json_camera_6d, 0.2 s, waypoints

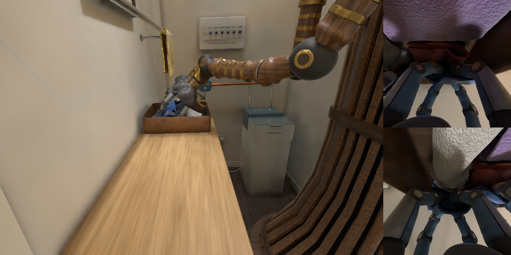R -116 -126 1031, -67 69 28, -54 -18 -82, 24, tips 0 -23 178, 21 -1 177, -1 20 177, -21 1 177. L -117 -63 911, -67 69 28, 52 70 -49, 30, tips 0 25 179, 24 0 179, 0 -24 179, -24 0 178. Base. Camera 1202, -3 -93 -36
{"right": {"position": [-0.116, -0.126, 1.031], "rotation": [0.516, 0.700, -0.495, -0.539, -0.184, -0.822], "gripper": 0.024, "thumb": [0.000, -0.023, 0.178], "index": [0.021, -0.001, 0.177], "middle": [-0.001, 0.020, 0.177], "ring": [-0.021, 0.001, 0.177]}, "left": {"position": [-0.117, -0.063, 0.911], "rotation": [0.535, 0.184, 0.824, 0.516, 0.701, -0.492], "gripper": 0.030, "thumb": [0.000, 0.025, 0.179], "index": [0.024, 0.000, 0.179], "middle": [0.000, -0.024, 0.179], "ring": [-0.024, 0.000, 0.178]}, "base": [0.000, 0.000, 0.000]}

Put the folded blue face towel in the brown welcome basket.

{"right": {"position": [-0.117, -0.127, 1.031], "rotation": [0.520, 0.696, -0.496, -0.543, -0.179, -0.820], "gripper": 0.040, "thumb": [0.000, -0.031, 0.179], "index": [0.031, 0.000, 0.178], "middle": [0.000, 0.032, 0.179], "ring": [-0.032, -0.001, 0.179]}, "left": {"position": [-0.118, -0.064, 0.910], "rotation": [0.540, 0.179, 0.823, 0.520, 0.697, -0.493], "gripper": 0.038, "thumb": [0.000, 0.030, 0.179], "index": [0.030, 0.000, 0.179], "middle": [0.000, -0.030, 0.179], "ring": [-0.030, 0.000, 0.178]}, "base": [0.000, 0.000, 0.000]}
